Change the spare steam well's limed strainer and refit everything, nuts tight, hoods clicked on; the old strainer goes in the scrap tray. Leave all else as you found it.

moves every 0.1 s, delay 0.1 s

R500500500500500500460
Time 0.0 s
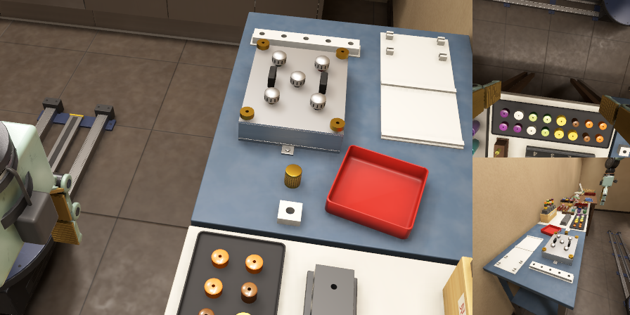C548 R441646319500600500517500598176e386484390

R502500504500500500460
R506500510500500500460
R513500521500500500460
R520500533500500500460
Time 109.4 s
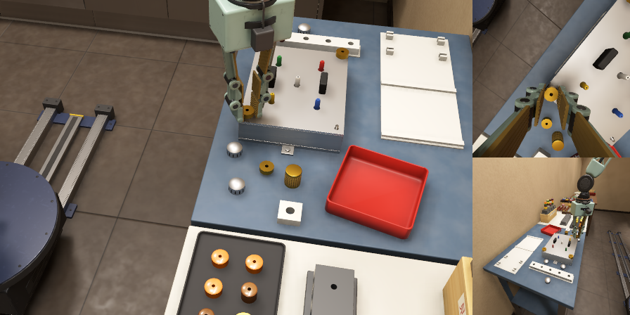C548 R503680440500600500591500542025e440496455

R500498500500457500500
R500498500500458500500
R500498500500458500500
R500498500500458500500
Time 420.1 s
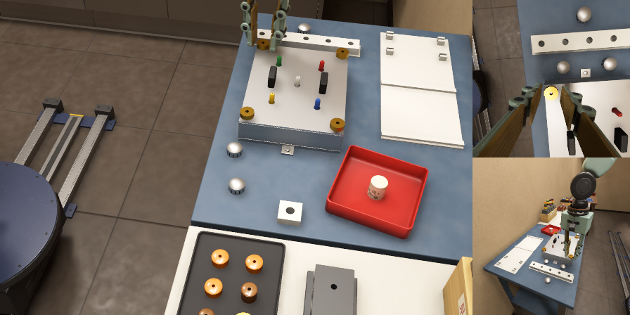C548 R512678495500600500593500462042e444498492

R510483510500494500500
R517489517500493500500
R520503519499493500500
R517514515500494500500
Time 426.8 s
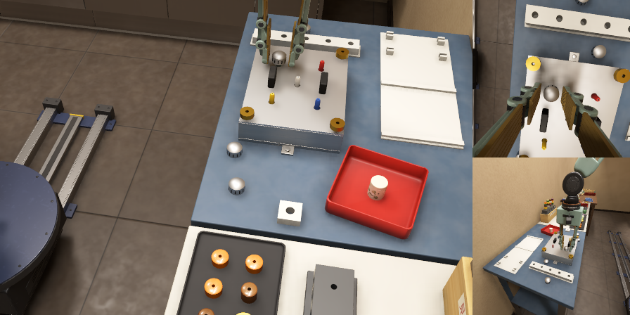C548 R520678480500600500598500482042e447501482

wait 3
R500496500
R500491500
R500484499
R498481495
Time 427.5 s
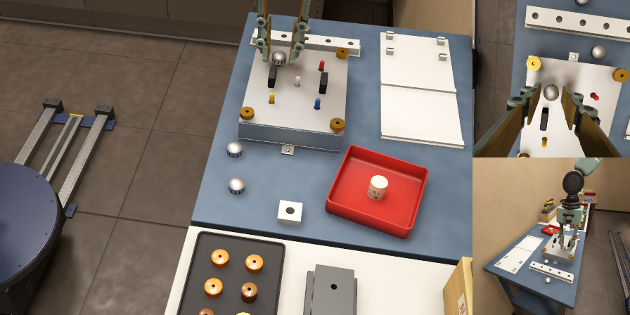C548 R520676480500600500598500482042e446500482

R492483483
R486488469
R481493457
R478497452
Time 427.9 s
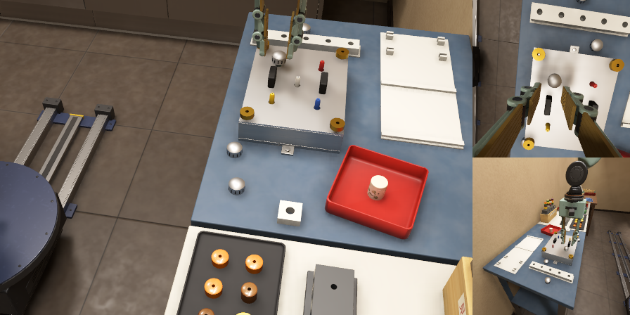C548 R517669474500600500598500482042e441494478

R477498450
R477500449
R477503450
R478507450
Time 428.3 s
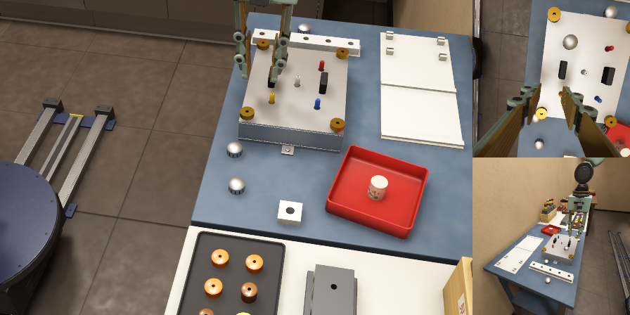C548 R508668453501600501598499482042e436490464

R479514454
R481521459
R487529471
R492532483
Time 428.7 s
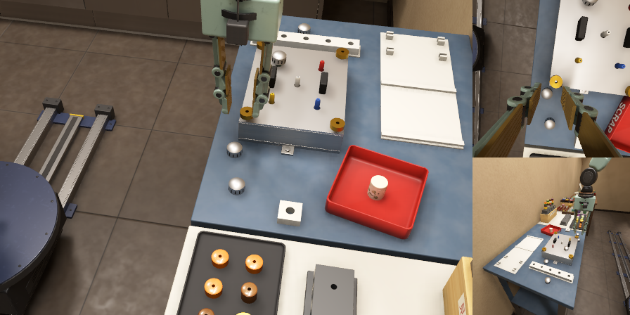C548 R499674434501600501598500482042e435492451

R497528493
R499521498
R500510500
hold
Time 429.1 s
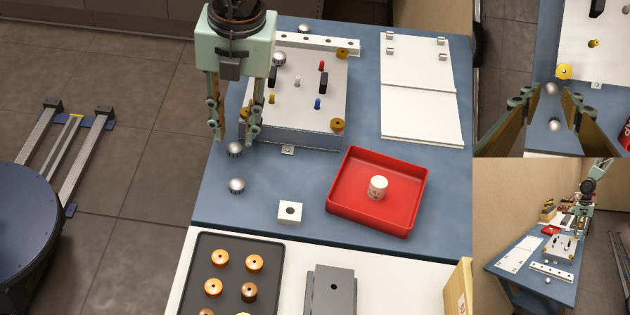C548 R497685429500600501598500482042e439499446

hold
hold
R500506500
R500512500
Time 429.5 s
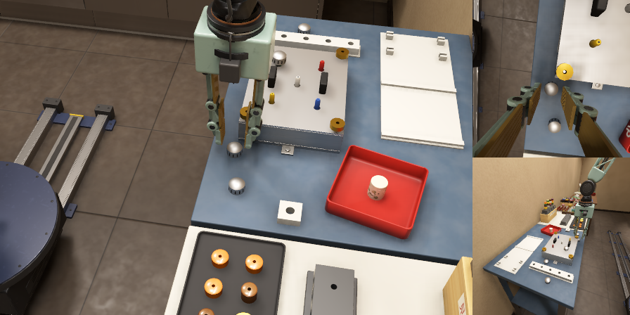C548 R497686429500600500598500482042e440500446

R500516500
R500515500
R500512501
R500509500
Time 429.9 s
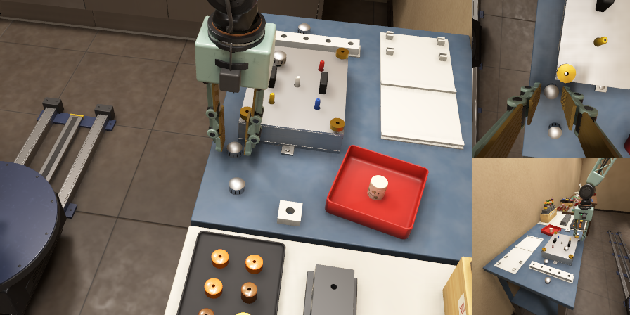C548 R497691429500600500598500482042e442504446

R500503500
hold
hold
R500500500500499500460
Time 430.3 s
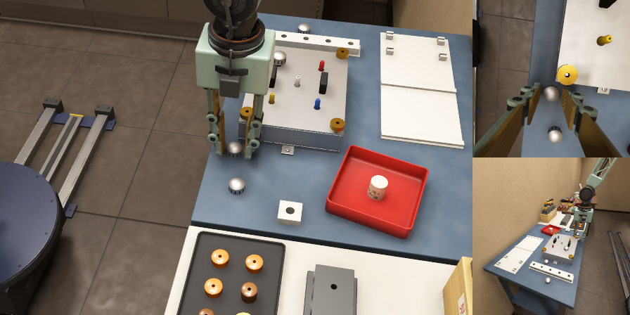C548 R497694429500600500598500482042e443505445

R500500500500499500460
R500500500500500500460
hold
hold
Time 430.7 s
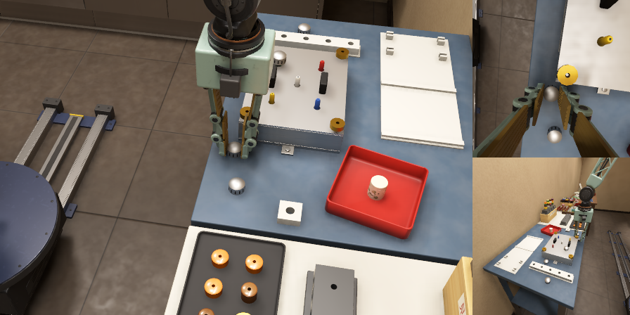C548 R497694429500600500598500482029e443505445

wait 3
R500497500
R500492500
R500484500
R500477501
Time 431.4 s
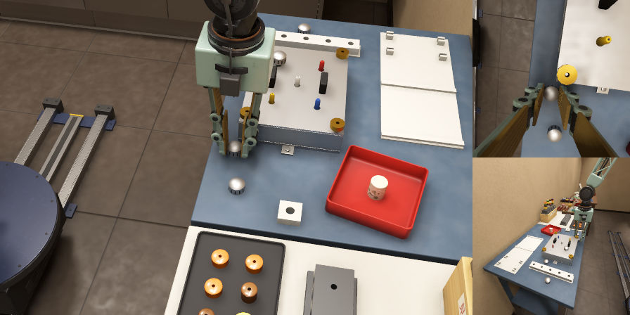C548 R497692429500600500598500482029e442504446

R502467503
R506459506
R511460513
R519469521
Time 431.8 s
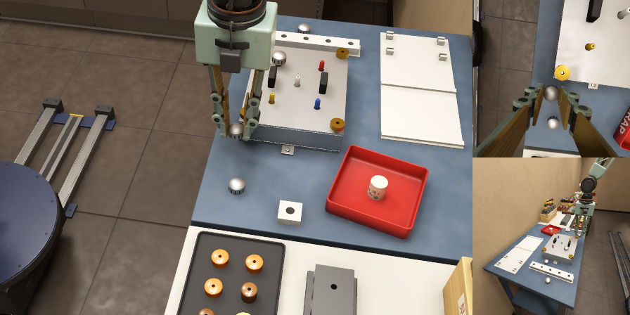C548 R498679430501600500598499482029e437495448

R526480531
R531487537
R530497536
R526505530
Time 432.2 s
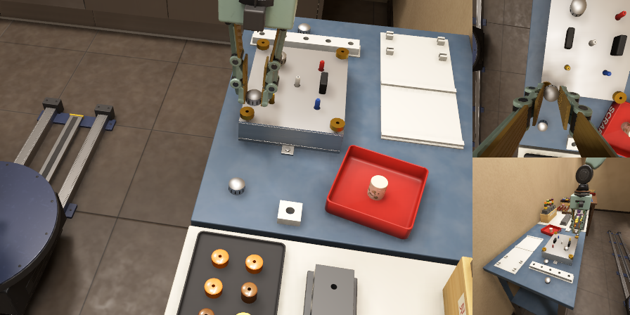C548 R507669442499600500598501482029e437492458

R516510519
R507512509
R501509502
hold
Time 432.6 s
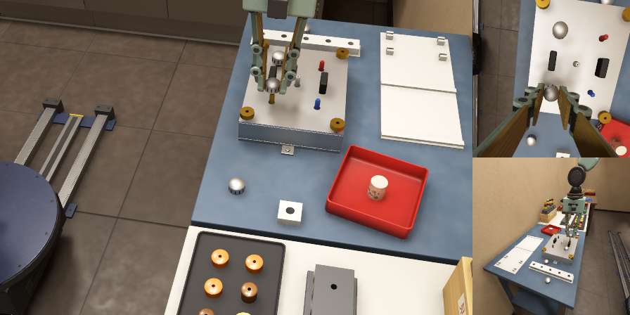C548 R515672451499600499598501482029e442497464

hold
hold
R500503500
R500506500
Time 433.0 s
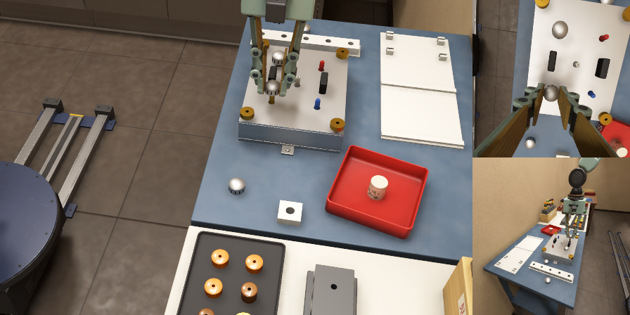C548 R515673451500600500598500482029e442497463

R500508500
R500509500
R500510500
R500510500
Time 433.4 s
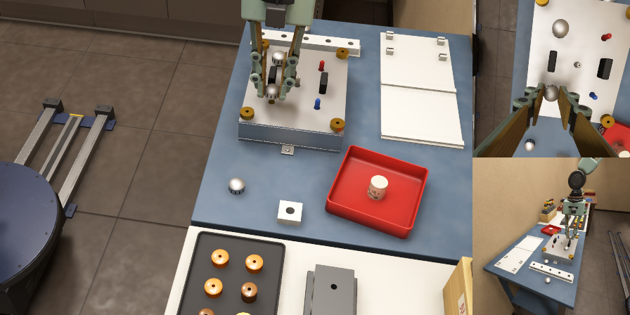C548 R515676451500600500598500482029e443499463

R500508500
R500509500
R500509500
hold
hold
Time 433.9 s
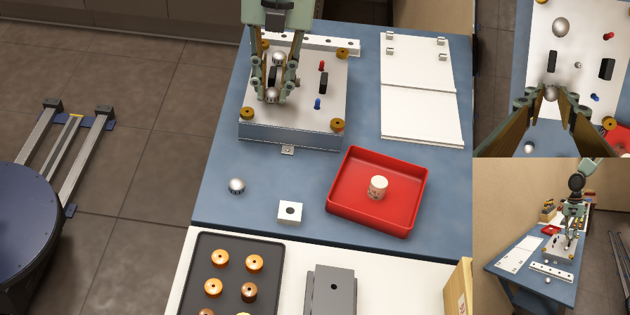C548 R515678451500600500598500482029e444500463

R500505500
R500501500
R500500500
R500500500500500500510
R500500500500500500508
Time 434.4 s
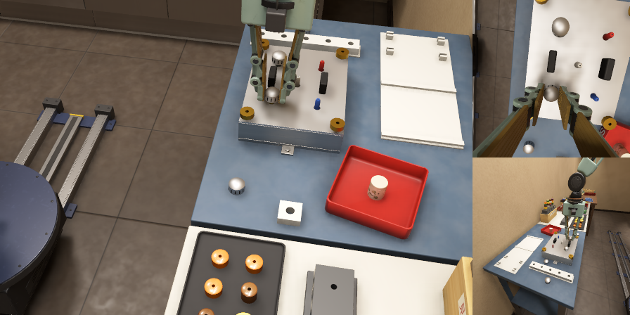C548 R515678451500600500598500482029e444500463

hold
hold
R500499500
R500494500
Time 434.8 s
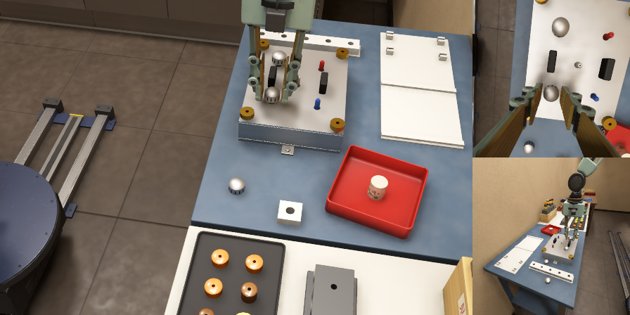C548 R515678451500600500598500482037e444500463

R500488500
R500486500
R500489500
hold
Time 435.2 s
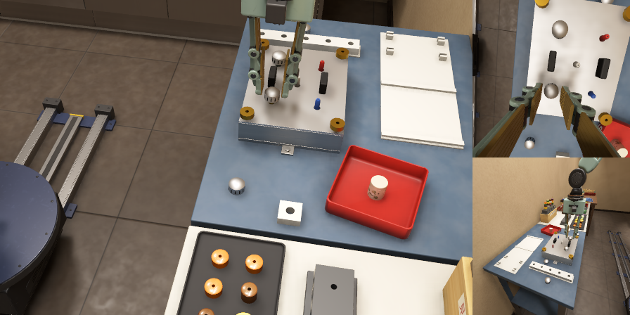C548 R515673451500600500598500482037e442497463

R500498500
R500500500
R500500500500500500463
hold
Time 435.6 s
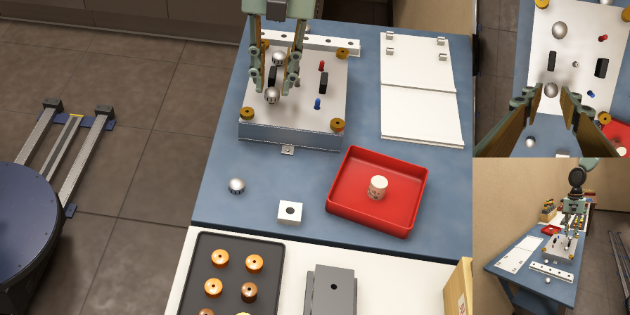C548 R515672451500600500598500482037e441496463

hold
hold
hold
hold
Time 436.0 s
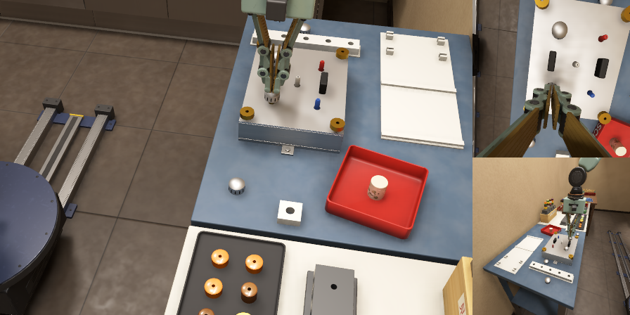C548 R515672451500600500598500482000e441496463

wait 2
R500501500
R500503500
R500505500
R500507500
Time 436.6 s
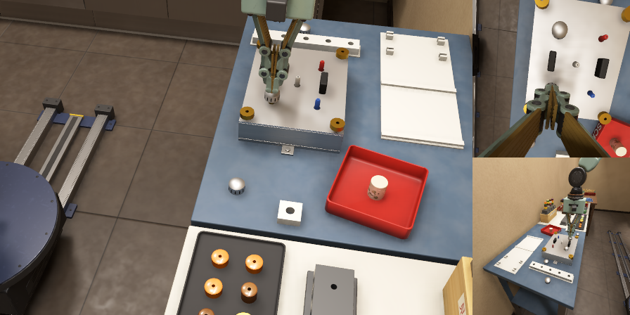C548 R515673451500600500598500482000e441497463

R500507500
R500509500
R500510500
R500512500
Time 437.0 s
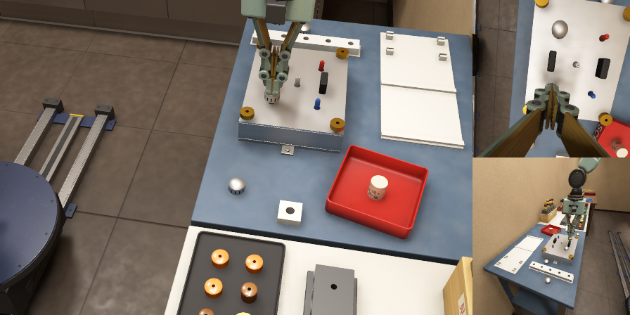C548 R515674451500600500598500482000e442497463

hold
hold
hold
R500507500
R500503500500500500536
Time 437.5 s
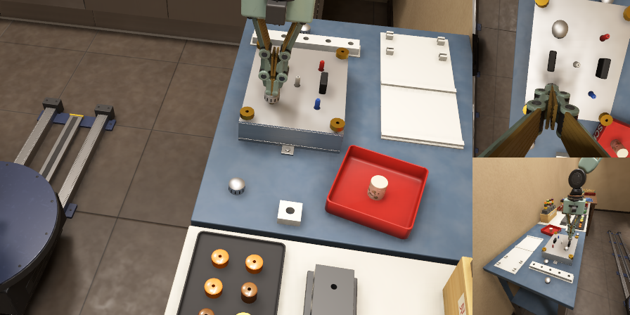C548 R515674451500600500598500482000e442498463

R500495500
R499488497
R494485486
R489488473
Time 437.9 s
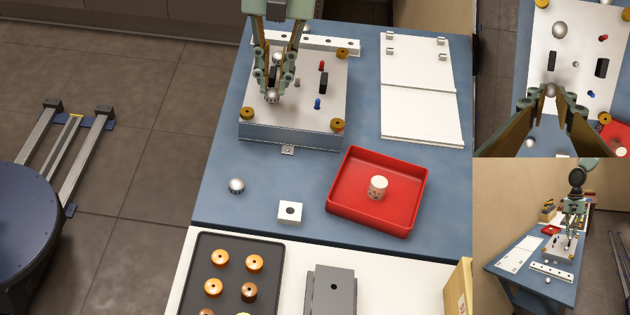C548 R515672450500600500598500482029e441496463

R485494460
R482499451
R480503447
R479507447
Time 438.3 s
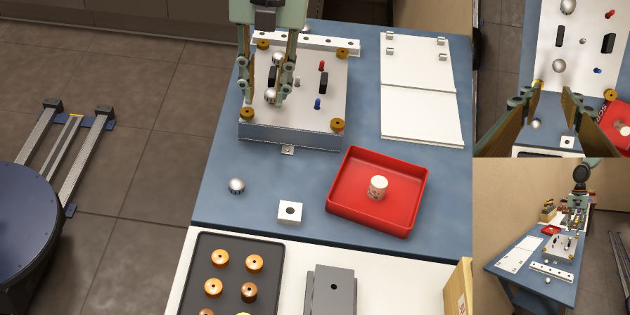C548 R509669435500600500598500482042e436493454

R481513449
R482519452
R486527462
R489533474
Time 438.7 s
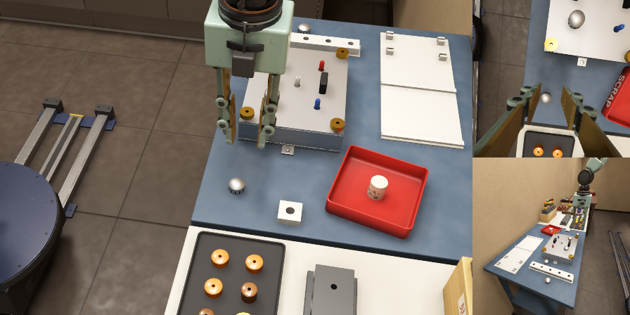C548 R501673414500600501598500482042e433495439

R495529486
R498521494
R500510499
hold
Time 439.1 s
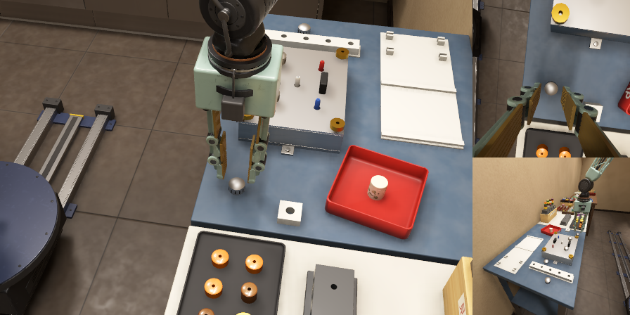C548 R498685406500600501598500482042e436503432

hold
hold
R500506501
R500512501
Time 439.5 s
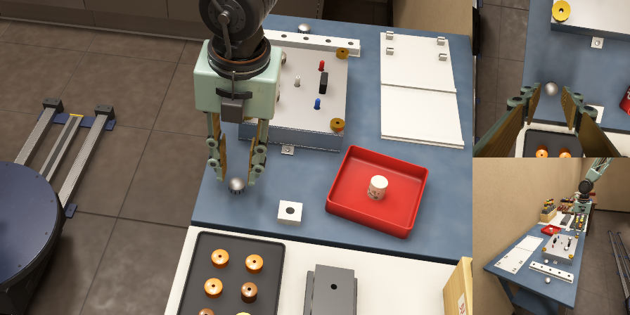C548 R498686406500600500598500482042e437503432

R500517500
R500516500
R500512500
R500508500
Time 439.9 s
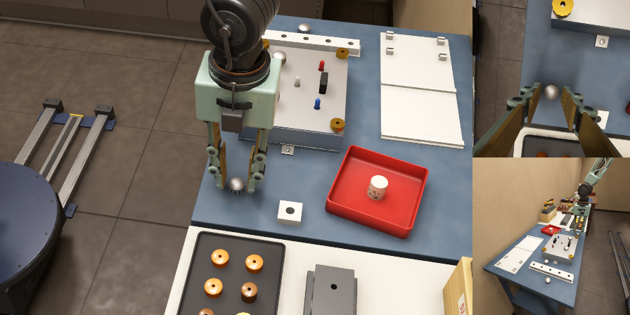C548 R497692407500600500598500482042e440508431

R500504500
hold
hold
R500499500500500500460
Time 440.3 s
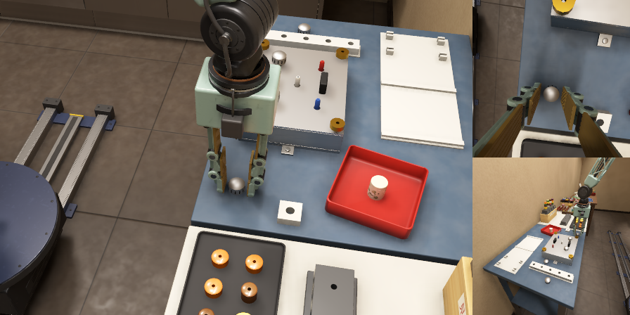C548 R497694407500600500598500482042e440509431

R500499500500500500460
R500500500500500500460
R500500500500500500460
hold
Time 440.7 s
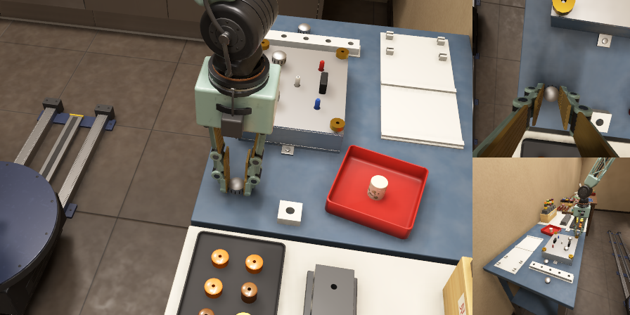C548 R497694407500600500598500482029e440509431

hold
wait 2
R500497500
R500492500
R501485501
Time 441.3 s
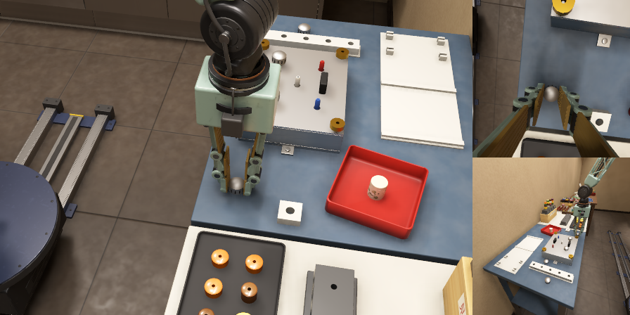C548 R497693407500600500598500482029e440509431

R502479502
R507469507
R514462514
R522463523
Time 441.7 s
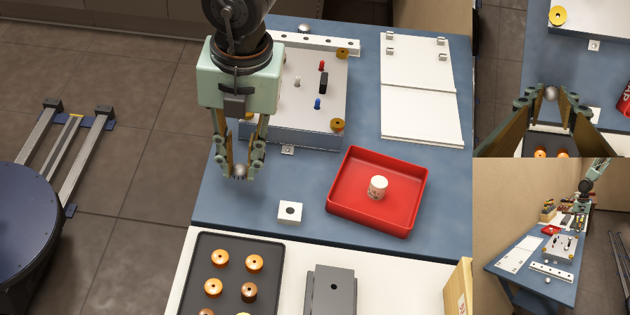C548 R499682408501600500598499482029e437503433

R529472529
R533480534
R536485537
R537491538
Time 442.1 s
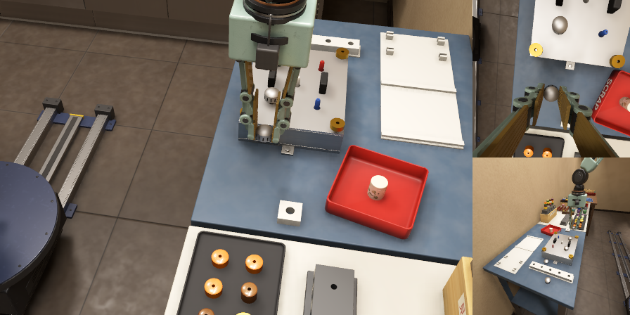C548 R512671421499600500598501482029e437498444

R537495538
R537498537
R536500537
R532504534
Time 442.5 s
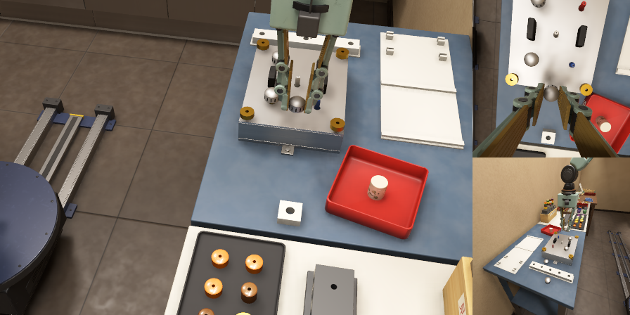C548 R527669436499600500598501482029e444502455

R527508528
R518510517
R509511509
hold
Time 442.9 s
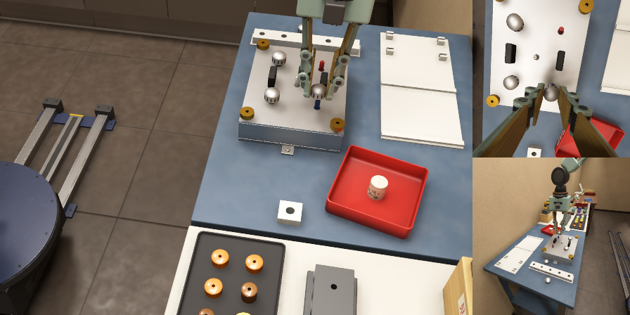C548 R537672447499600499598501482029e450509462

R500502500
hold
hold
R500502500
